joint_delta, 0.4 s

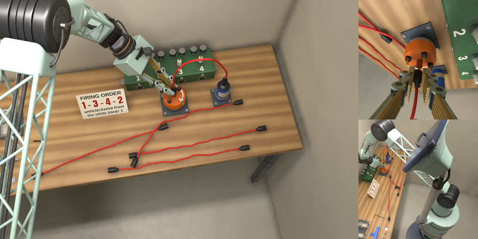R joints -39 58 95 -55 51 -35, 787 329 145, 32 -57 -76, 87 48 1, 19. Torso joints 258. Base. Camera 405 -203 1438, 23 29 -93, 77 -64 0

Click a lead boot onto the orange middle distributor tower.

R508514500495472503481 B500500500
